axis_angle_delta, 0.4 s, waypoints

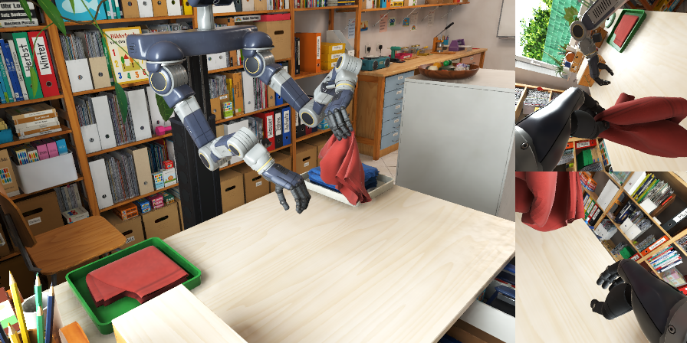R 618 -151 183, 12 7 -99, 88 45 14, 30, tips 15 24 124, 21 69 125, 4 69 126, -13 70 122, -28 71 109. L 604 93 334, 40 -1 -91, 3 100 0, 0, tips 16 -39 125, 22 -53 126, 3 -50 125, -13 -47 121, -27 -49 109. Base. Camera 1309 -902 717, -69 62 -38, 68 73 -5

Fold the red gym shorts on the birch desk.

right position: 0.1 0.0 -0.1; rotation: 0.02 0.86 0.50 0.6; gripper: 3.0; thumb: 0.0 -0.1 0.0; index: 0.0 0.0 0.0; middle: 0.0 0.1 0.0; ring: 0.0 0.0 0.0; little: -0.1 -0.1 0.1
left position: 0.0 0.0 0.0; rotation: -0.12 0.27 -0.96 0.1; thumb: 0.3 -3.5 -1.8; index: -0.4 2.2 -1.0; middle: 0.2 0.9 -0.5; ring: 0.0 0.0 0.0; little: 0.0 0.0 0.0
base: 0.0 0.0 0.0
